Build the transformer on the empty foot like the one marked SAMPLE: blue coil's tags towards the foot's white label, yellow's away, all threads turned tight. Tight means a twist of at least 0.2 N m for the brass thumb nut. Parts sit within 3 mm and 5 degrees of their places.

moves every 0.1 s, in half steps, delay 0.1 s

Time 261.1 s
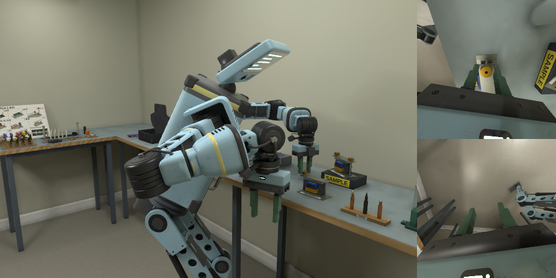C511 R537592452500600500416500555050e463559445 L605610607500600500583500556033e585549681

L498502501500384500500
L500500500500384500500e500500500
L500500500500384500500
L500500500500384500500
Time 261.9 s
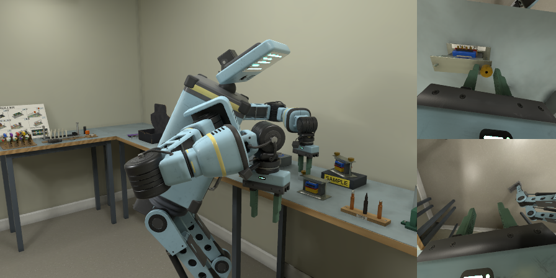C511 R537592452500600500416500555050e463559445 L605610607500600500431500573033e584552682

L500500500500384500500
L500500500500392500500
L500502500500432500500
L500500500500476500500
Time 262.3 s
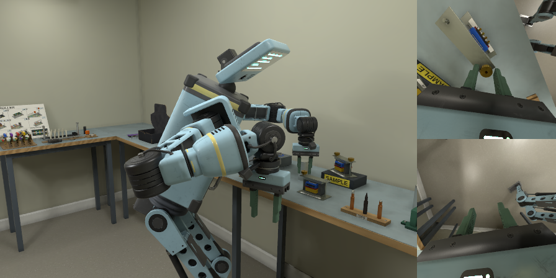C511 R537592452500600500416500555050e463559445 L605610607500600500401500512033e584553682

hold
hold
L500500500500528500467e502490499
L500500500500560500500
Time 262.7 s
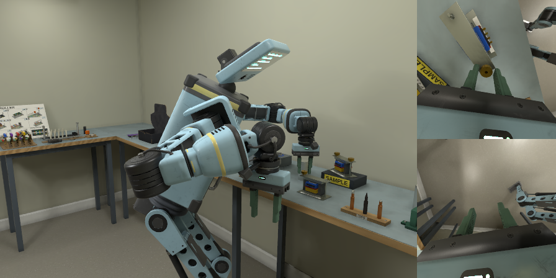C511 R537592452500600500416500555050e463559445 L605610607500600500401500510033e584553682

L500498500500586500500
L499498498500604500500
L499500498500612500500e502492499
L499500498500614500500
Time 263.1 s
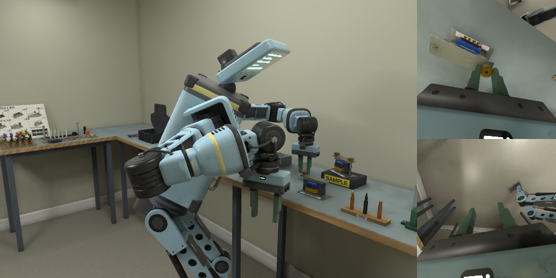C511 R537592452500600500416500555050e463559445 L605610607500600500429500570024e584552682

L500498500500614500500
L500498500498614501500e500494500
L500498500500614500500
L500498500500614500500
